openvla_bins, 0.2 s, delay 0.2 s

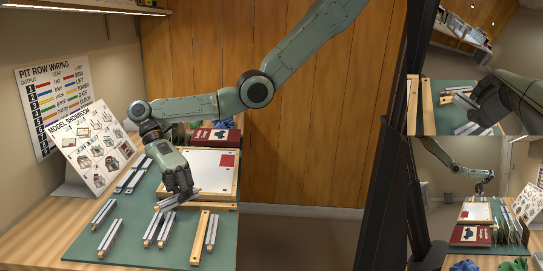R -69 168 861, 13 95 29, 58 17 -80, 18, tips 19 37 148, 31 75 150, 8 75 149, -14 52 68. Base. Camera 581, -3 -93 -36

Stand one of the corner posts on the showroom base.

130 122 133 124 157 124 7 128 128 128 128 128 128 128 128 128 128 128 128 128 128 128
